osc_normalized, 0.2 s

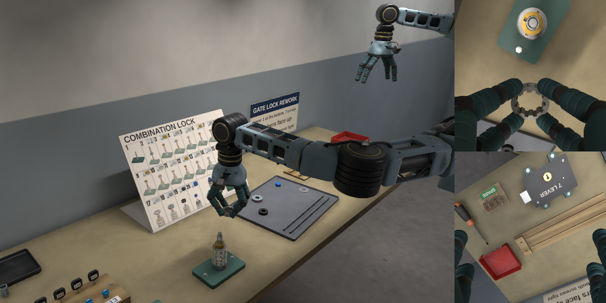R 471 -198 379, 0 0 -100, 45 90 0, 112, tips 19 -66 131, 19 66 131, -19 66 131, -19 -66 131. L 455 561 142, 0 -1 -100, 86 51 0, 12, tips 19 14 129, 19 -15 130, -19 -14 130, -19 14 130. Base. Camera -143 1153 660, 66 -64 -39, -69 -72 2

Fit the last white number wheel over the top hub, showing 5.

[0.000, 0.000, 0.000, 0.000, 0.000, 0.000, -1.00, 0.000, 0.000, 0.000, 0.000, 0.000, 0.000, 0.000, 0.000, 0.000, 0.000, 0.000, 0.000, -0.076, 0.128, -0.009, 0.000, 0.004, -0.106, 1.00, 0.000, 0.000, 0.000, 0.000, 0.000, 0.000, 0.000, 0.000, 0.000, 0.000, 0.000, 0.000, 0.000, 0.000, 0.000]
